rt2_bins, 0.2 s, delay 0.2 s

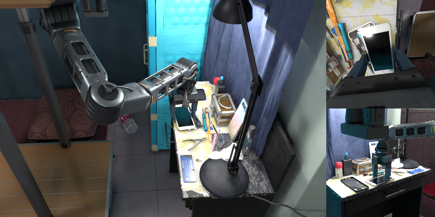R 752 -120 24, 0 0 -100, -99 -11 0, 78. Camera 603 -993 864, 5 73 -68, 100 -7 1

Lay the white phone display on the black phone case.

0 128 128 126 128 128 128 43
